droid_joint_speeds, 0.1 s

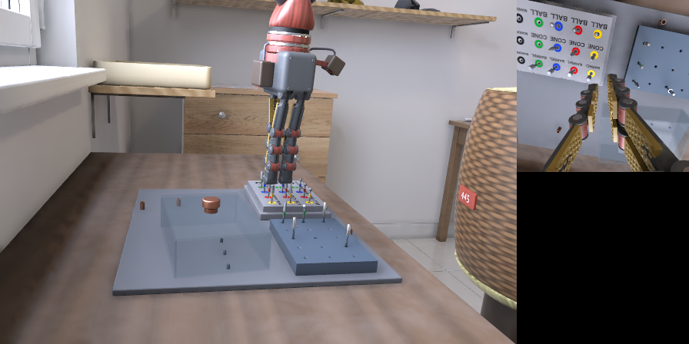R joints -9 17 40 97 -5 24 -12, 536 69 93, 4 -3 -100, -44 90 -5, 13. Torso joints 254. Camera 546 726 251, 2 -97 -24, -100 -4 6

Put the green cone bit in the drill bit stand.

[-0.30, 0.01, 0.02, -0.01, -0.02, 0.00, 0.32, 0.90, 0.000]
